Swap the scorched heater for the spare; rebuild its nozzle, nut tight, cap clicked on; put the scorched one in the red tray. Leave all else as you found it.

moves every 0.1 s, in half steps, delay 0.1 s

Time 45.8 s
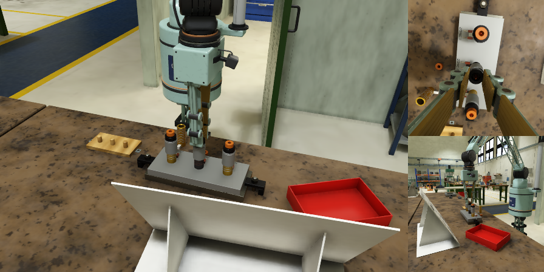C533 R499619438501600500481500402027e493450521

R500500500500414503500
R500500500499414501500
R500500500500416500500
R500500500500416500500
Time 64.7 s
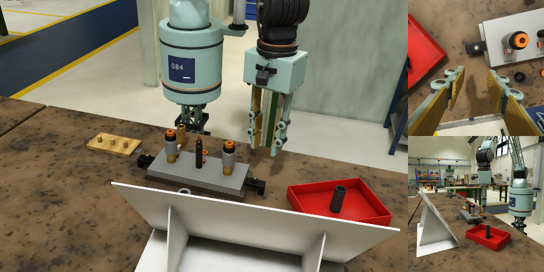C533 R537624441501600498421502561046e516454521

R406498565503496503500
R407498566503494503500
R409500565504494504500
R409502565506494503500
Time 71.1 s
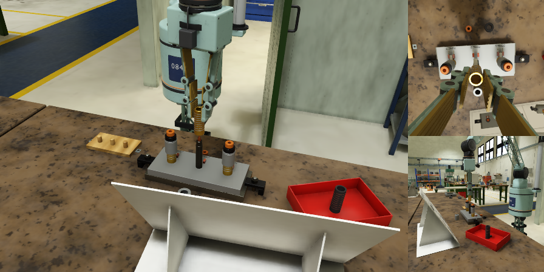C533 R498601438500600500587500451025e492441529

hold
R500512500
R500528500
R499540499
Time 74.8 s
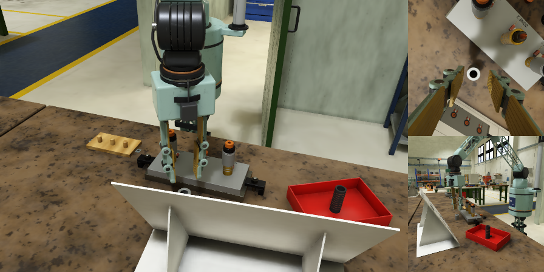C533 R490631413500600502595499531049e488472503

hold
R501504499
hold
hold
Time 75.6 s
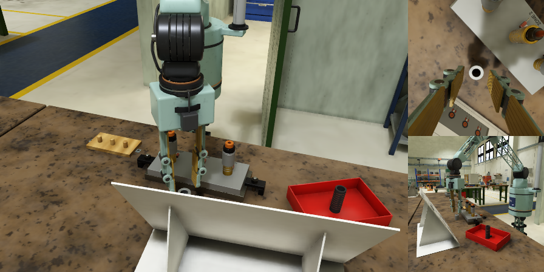C533 R490636412500600500594500533049e488475502

R500544500
R500540500
R500530500
R500512500
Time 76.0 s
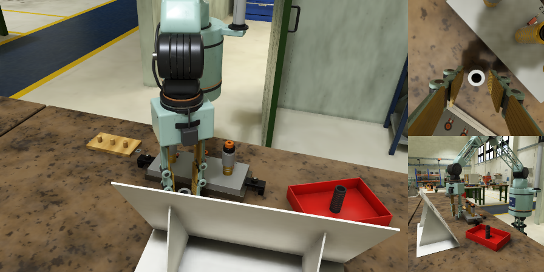C533 R490644412500600501594500533049e488479499

hold
hold
R501500501500498500460
R500500500500498500460
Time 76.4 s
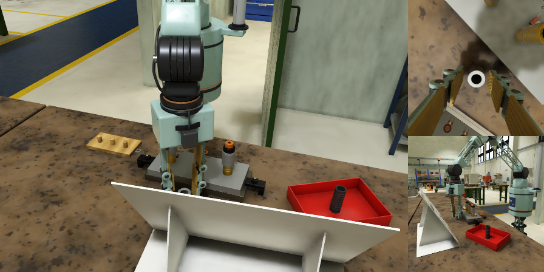C533 R490644412500600500594500534049e488480499

R500500500500500500460
R500500500500502500460
R500500500500500500467
hold
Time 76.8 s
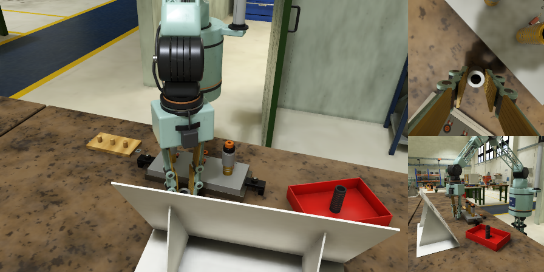C533 R490644412500600500594500534032e488480499

hold
hold
R500482500
R501460501500498500500
R503426506500484500500
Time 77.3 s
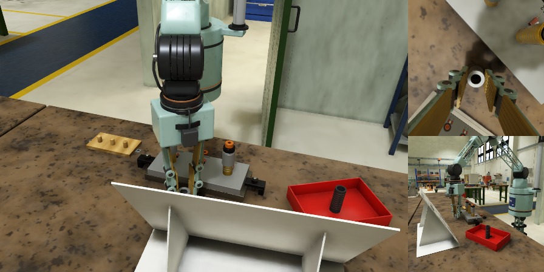C533 R490641412500600500594500534032e488477500

R506406514500466500500
R509396531503448500500
R515398545503436500500
R521406559503432500500
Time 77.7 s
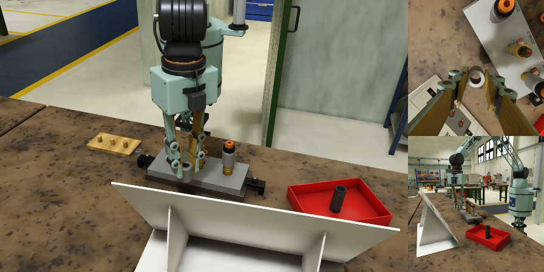C533 R492620418500600498577501564032e489461511

R524416573504432501500
R525436580504438501500
R524458579506448500500
R518486559506468500500
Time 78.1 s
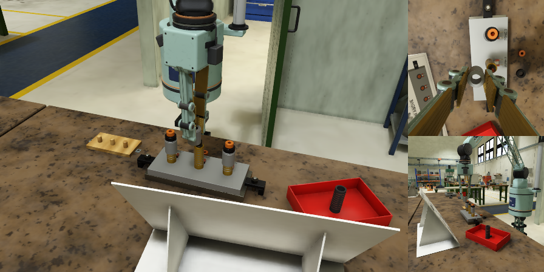C533 R496607431500600498545502589032e491448522

R512506537506486500500
R504514516
hold
hold
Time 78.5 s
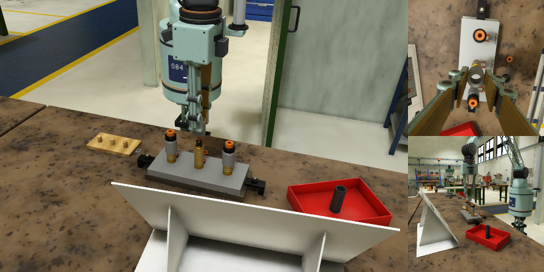C533 R498607438500600500536500593032e493444527

hold
R500512500
R500526500
R501538499
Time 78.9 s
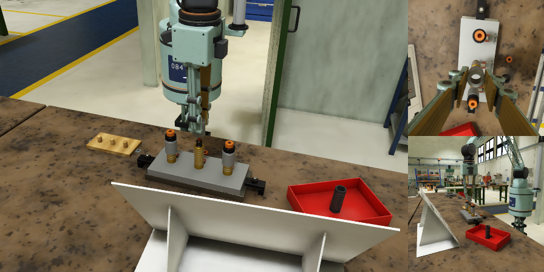C533 R498610438500600500536500593032e493446525

R500540500
R500546500
R500550500
R500546500
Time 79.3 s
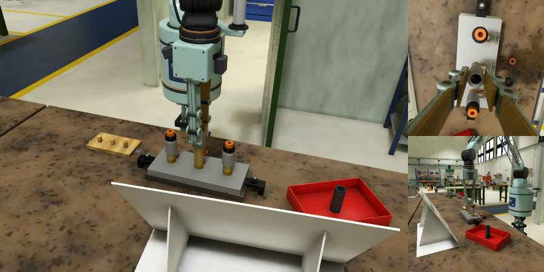C533 R498618438500600501536500593032e493449521

R500536503
R500528500
R500520500
R500510500
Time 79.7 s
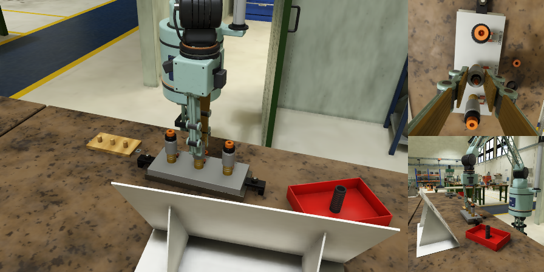C533 R498626438500600500536500593032e493454517

hold
hold
R500506500500500500517
hold
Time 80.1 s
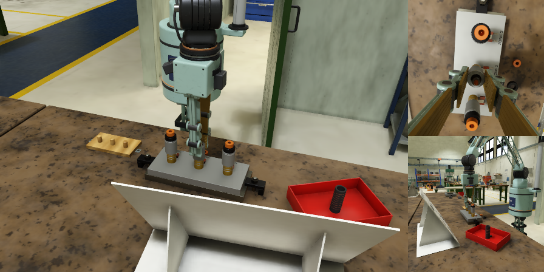C533 R498626438500600500536500593032e493454517

hold
hold
hold
hold
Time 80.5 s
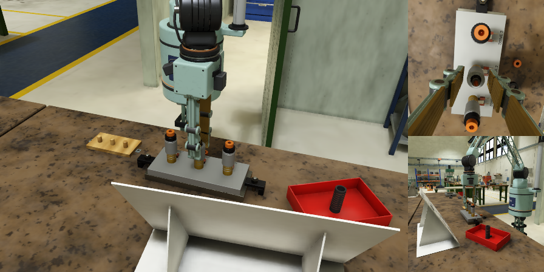C533 R498627438500600500536500593049e493454517

R500490500
R500472500
R500450500500500500495
R500428500
R504426507500496500500
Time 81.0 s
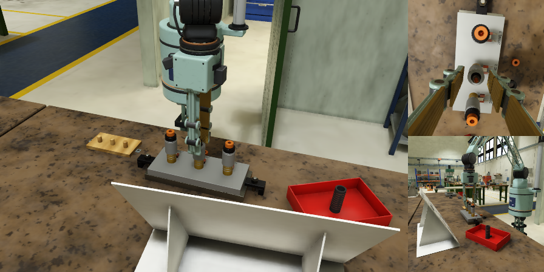C533 R498622438500600500536500593049e493451519

R513438515500492500500
R529468531503478500500
R546496548503460500500
R557526562501444501500
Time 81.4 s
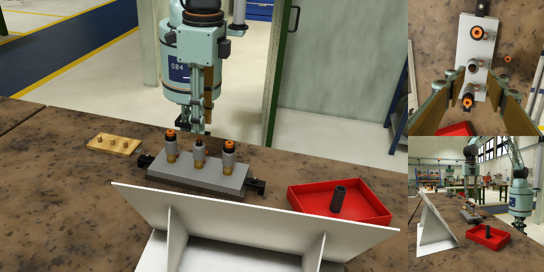C533 R502609443500600499525501597044e496442528

R560548564500436500500
R553566557501430499500
R544580549503430500500
R534588539503434500500
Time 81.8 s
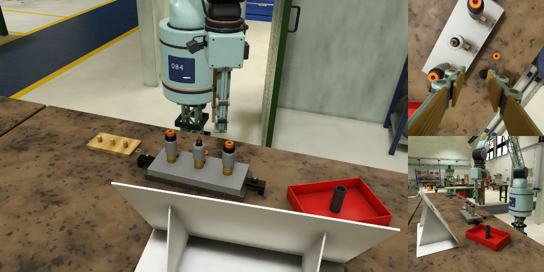C533 R513618454500600499484501599044e502442529

R526592528501442499500
R514580517501458499500
R506558508500478497500
R501532501500492497500
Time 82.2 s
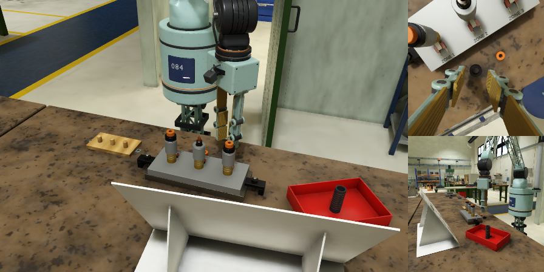C533 R519638460499600500443499582044e508453520

R499514499
R500502500
hold
hold
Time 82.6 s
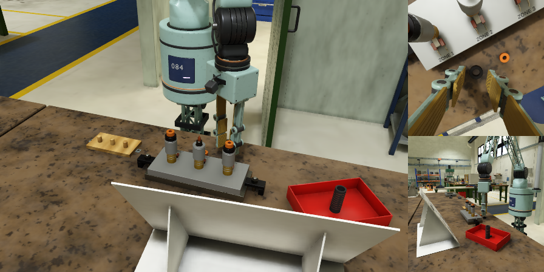C533 R519641460500600500442500581044e508454519

R501518501
R501536501
R500544500
R500534500
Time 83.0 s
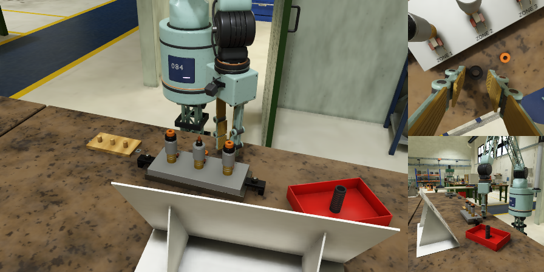C533 R519645460500600501442500581044e508458516

R500518500
hold
hold
R500498500499500501460
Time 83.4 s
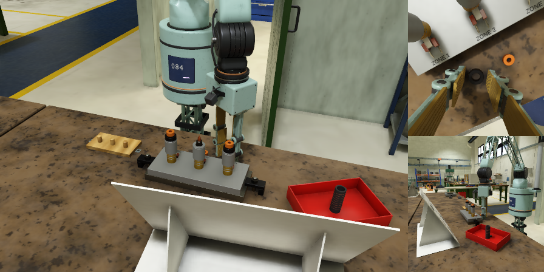C533 R519649460500600500442500581044e509460514

R500500500500500500460
R500500500500500500460
R500500500500500500461
hold
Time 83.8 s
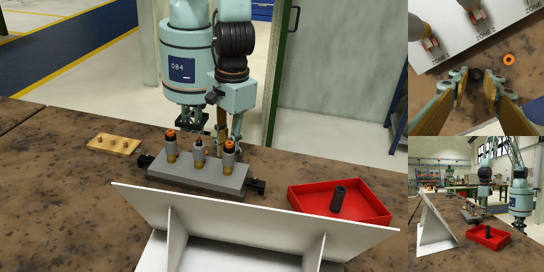C533 R519649460500600500442500581027e509460514

R500500500
hold
hold
hold
R500482500
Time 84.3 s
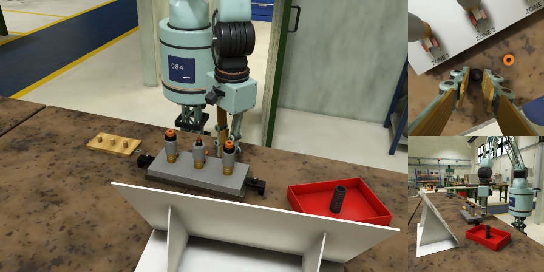C533 R519649460500600500442500581027e509460514

R499458499500496500500
R494426494500484500500
R487406487500470500500
R476396476503456500500
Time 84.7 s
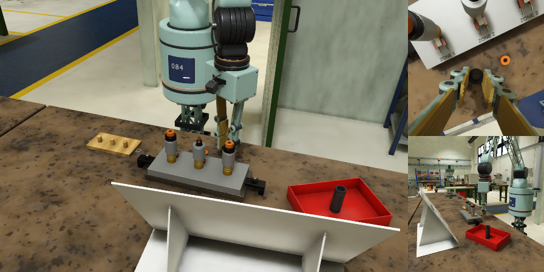C533 R518638459500600499436501577027e508454519

R466398461503446500500
R453410445503442500500
R444420437501444501500
R438440431499448501500
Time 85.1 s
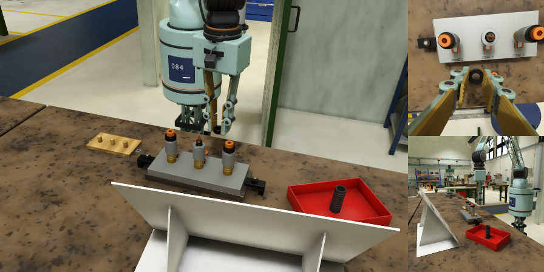C533 R509616449501600500409501542027e499443528

R440460433499456501500
R453488448499472501500
R471508466499486501500
R487514485
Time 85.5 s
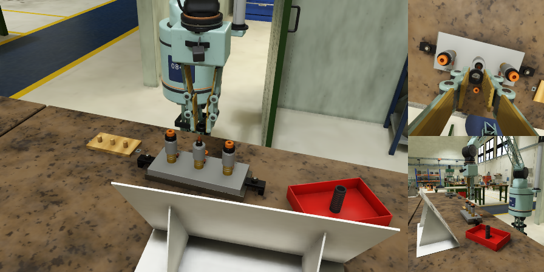C533 R499611439501600501402501521027e493446524

hold
hold
R500500500
R500504500
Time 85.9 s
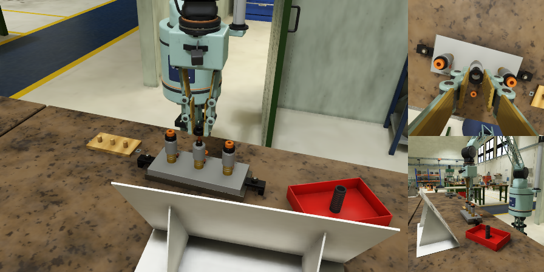C533 R499612438500600500402500520027e493446524

R500512500
R500522500
R500528500
R500526500
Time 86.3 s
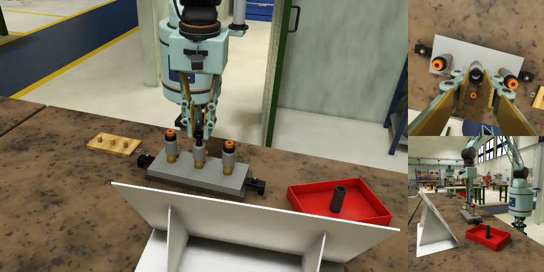C533 R499616438500600500402500520027e493448522

R500522500
R500518500
R500510500
hold
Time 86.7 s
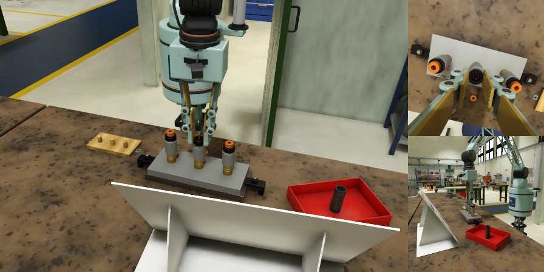C533 R499619438500600500402500520027e493450521

hold
R500506500500534500500
R500506500500568500500
R500506500500582500500
R500506500500582500500
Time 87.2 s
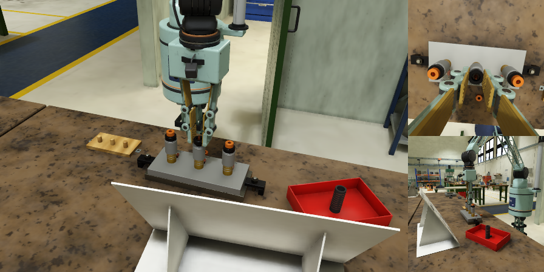C533 R499619438500600500410500543027e493450520

R500506500500584500500
R500506500500584500500
R500506500500584500500
R500504500500584500500
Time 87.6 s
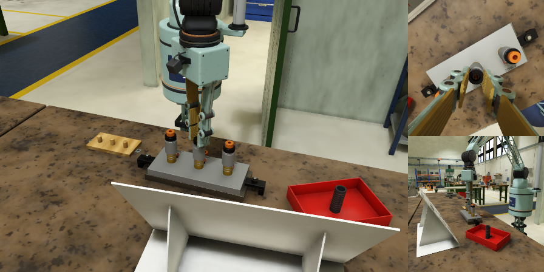C533 R499619438500600500450500587027e493450521

R500504500500584500500
R500504500500582500500
R500504500500582500500
R499504499500584500500
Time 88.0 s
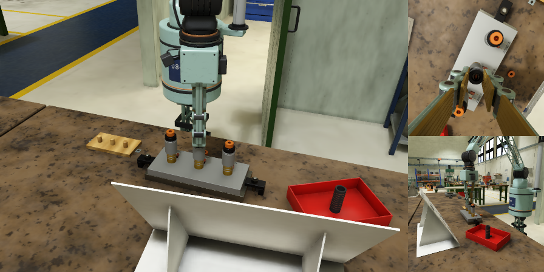C533 R499619438500600500515500599027e493450521

R499504499500584500500
R499504499500584500500
R500504500500584500500
R500504500500584500500
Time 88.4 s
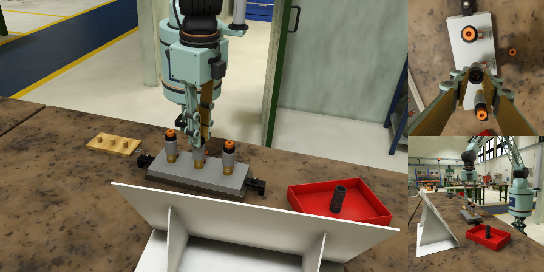C533 R499619438500600500569500572027e493450521

R499504499500584500500
R499504499500584500500
R499504499500584500500
R499504499500582500500
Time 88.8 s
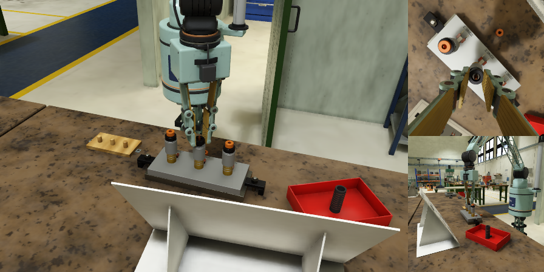C533 R499619438500600500598500520027e493450521

R499504499500582500500
R499504499500584500500
R499504499500584500500
R499504499500584500500
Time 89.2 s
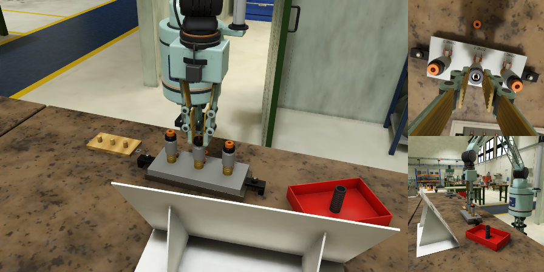C533 R499619438500600500592500460027e493450520

R499504499500584500500
R499504499500584500500
R499502499500582500500
R499502499500582500500
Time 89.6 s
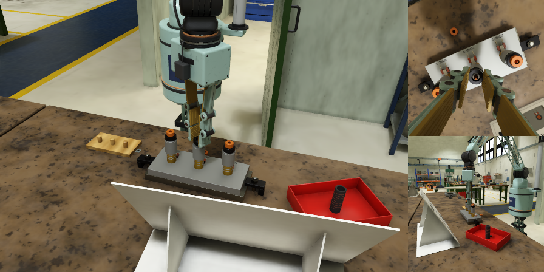C533 R499619438500600500553500415027e493450520

R499502499500584500500
R499502499500584500500
R499502499500584500500
R499502499500584500500
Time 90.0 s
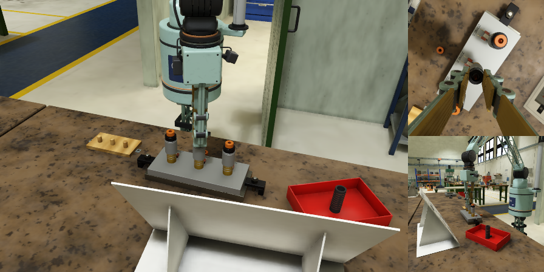C533 R499619438500600500495500400027e493450520

R499502499500584500500
R499502499500584500500
R499502499500582500500
R499502499500582500500
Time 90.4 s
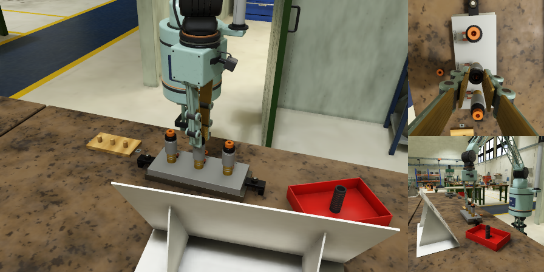C533 R499619438500600500445500416027e493450520

R499502499500574500500
R499502499500556500511
R499502499500534500500
R499502499500516500500
